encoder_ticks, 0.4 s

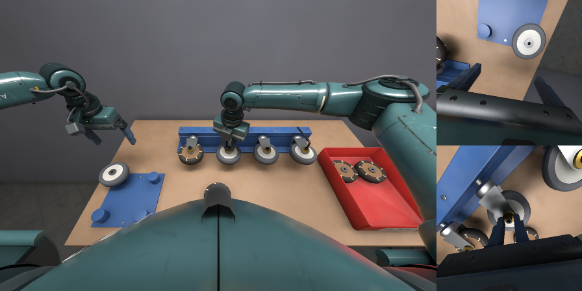R joints 87 20 -99 91 87 -80 -80, 459 -41 125, 0 0 -100, -48 -88 0, 19. L joints 108 68 -114 105 -85 80 36, 435 350 183, 1 -1 -100, 0 100 -1, 110. Torso joints 445. Base. Head 0 50. Camera 107 0 549, 64 0 -77, 0 -100 0
3043,2275,924,3087,3043,1134,1142,19,3278,2819,751,3246,1078,2964,2453,110,445,0,0,2048,2049,2616

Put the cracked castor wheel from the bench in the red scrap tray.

3052,2275,932,3089,3052,1123,1140,24,3278,2820,751,3246,1078,2963,2453,110,445,0,0,2048,2050,2616
